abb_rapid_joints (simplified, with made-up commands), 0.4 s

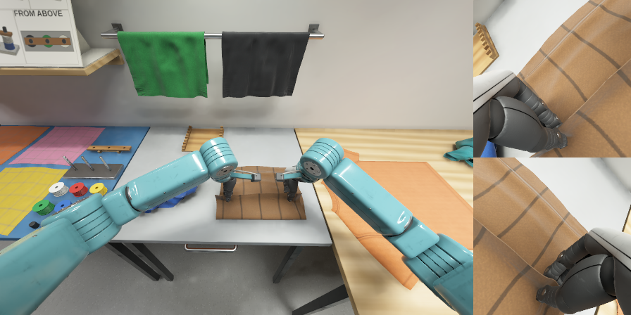R joints 48 29 -42 106 32 -98 46, 504 -167 793, -29 1 -96, 96 -1 -29, 0, tips 16 42 124, 21 54 125, 5 51 125. L joints 64 13 -65 93 34 -96 64, 505 24 793, -28 0 -96, -96 1 28, 0, tips 13 -40 125, 19 -50 126, 4 -49 127. Torso joints 234. Base. Head 0 45. Camera 180 0 1290, 71 0 -71, 0 -100 0
T_ROB_R: MoveAbsJ [47.6,28.8,-42.2,106.3,32.3,-97.9,45.6], v10, fine, tool0;
T_ROB_R: g_MoveTo 0.0;
T_ROB_R: Set_thumb [15.5,42.1,124.0];
T_ROB_R: Set_index [21.1,54.4,125.4];
T_ROB_R: Set_middle [4.5,51.0,125.2];
T_ROB_L: MoveAbsJ [63.6,13.1,-65.1,93.4,34.3,-95.6,63.7], v10, fine, tool0;
T_ROB_L: g_MoveTo 0.0;
T_ROB_L: Set_thumb [12.6,-40.4,125.5];
T_ROB_L: Set_index [18.8,-50.5,125.5];
T_ROB_L: Set_middle [4.3,-49.3,126.8];
Set_torso [233.6];
Set_base [0.0,0.0,0.0];
Set_head [0.1,45.0];

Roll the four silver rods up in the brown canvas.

T_ROB_R: MoveAbsJ [49.1,27.2,-42.4,101.4,34.2,-98.3,43.7], v50, fine, tool0;
T_ROB_R: Set_thumb [16.5,57.3,118.2];
T_ROB_R: Set_index [20.3,45.0,121.6];
T_ROB_R: Set_middle [4.9,46.0,122.5];
T_ROB_L: MoveAbsJ [64.7,12.1,-65.2,88.3,37.9,-94.4,61.7], v60, fine, tool0;
T_ROB_L: Set_thumb [16.9,-61.7,117.7];
T_ROB_L: Set_index [19.3,-37.1,120.2];
T_ROB_L: Set_middle [5.0,-41.5,122.5];
Set_base [0.1,0.0,0.0];
Set_head [0.1,44.9];
